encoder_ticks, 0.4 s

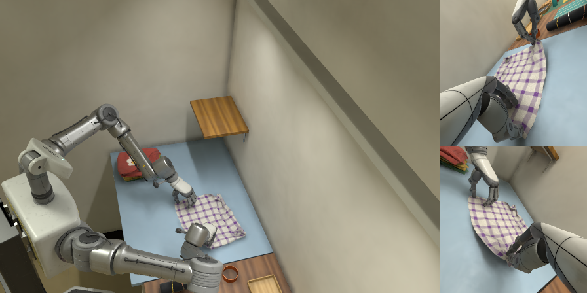R joints 78 72 -115 122 17 -33 88, 580 -241 860, 0 0 -100, 91 41 0, 0, tips 20 55 130, 26 63 137, 5 49 131, -11 52 131. L joints 85 39 -117 96 39 -11 58, 650 16 817, 1 -2 -100, -50 87 -3, 42, tips 14 -21 134, 25 -79 136, 7 -80 136, -11 -80 131. Torso joints 717. Base. Camera -132 -1042 2435, 50 54 -68, 77 -63 7
2940,2870,740,3433,2244,1668,3053,0,20,55,130,26,63,137,5,49,131,-11,52,131,3020,2495,718,3136,2497,1919,2706,42,14,-21,134,25,-79,136,7,-80,136,-11,-80,131,717,0,0,2048

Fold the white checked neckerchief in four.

2941,2870,740,3434,2245,1668,3052,0,22,76,118,21,39,126,6,48,130,-11,52,131,3010,2493,726,3132,2491,1918,2706,2,17,-54,125,23,-61,131,7,-69,132,-11,-74,131,717,0,0,2048
